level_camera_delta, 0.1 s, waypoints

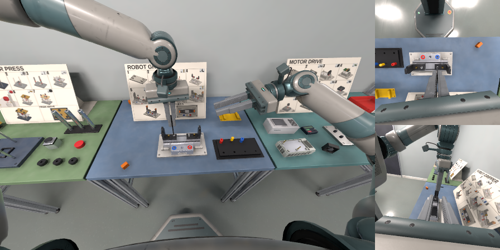R 113 298 353, -94 34 -5, -6 0 100, 28. L -63 363 345, 0 100 -1, -98 0 -19, 5. Base. Camera 524, 0 74 67, 100 0 0

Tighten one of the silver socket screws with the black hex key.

R500500500499500500500 L500503500500497500499 B500500500
